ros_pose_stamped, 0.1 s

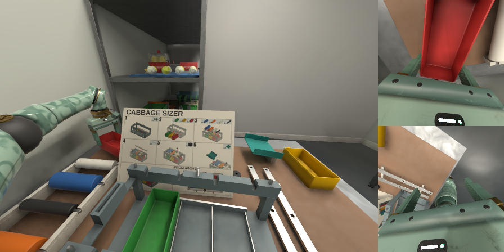R 453 -331 232, 0 0 -100, -50 -87 0, 110. L 558 624 74, 1 -1 -100, -100 10 -1, 82. Base. Head 25 25. Camera 240 39 395, 82 38 -42, 42 -91 0
right_pose: {position: {x: 0.4530, y: -0.3312, z: 0.2317}, orientation: {x: -0.966, y: 0.259, z: 0.000, w: 0.002}}
right_gripper: {position: 0.1100}
left_pose: {position: {x: 0.5581, y: 0.6245, z: 0.0741}, orientation: {x: -0.672, y: 0.740, z: -0.005, w: 0.001}}
left_gripper: {position: 0.0816}
base: {forward: 0.0000, left: 0.0000, turn_left: 0.000}
head: {pan: 0.439, tilt: 0.438}

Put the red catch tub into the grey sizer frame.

right_pose: {position: {x: 0.4532, y: -0.3312, z: 0.2316}, orientation: {x: -0.966, y: 0.259, z: 0.000, w: 0.002}}
left_pose: {position: {x: 0.5567, y: 0.6211, z: 0.0954}, orientation: {x: -0.683, y: 0.730, z: -0.005, w: 0.001}}
left_gripper: {position: 0.0766}
base: {forward: 0.0002, left: 0.0001, turn_left: 0.000}
